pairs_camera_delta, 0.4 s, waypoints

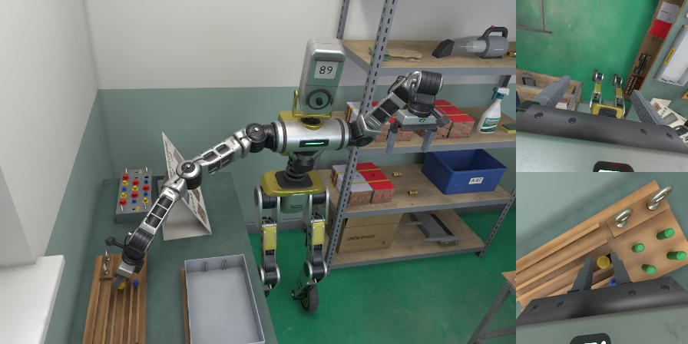R -466 359 1302, -50 70 50, 5 -56 83, 32. L 453 -71 1177, -7 83 56, -97 6 -21, 110. Base. Camera 1109, 7 -83 -56

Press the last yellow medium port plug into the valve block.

R: position x=+1 y=+12 z=+7 | L: position x=+0 y=+0 z=+0 | base forward=+0 left=+0 turn_left=+0.0
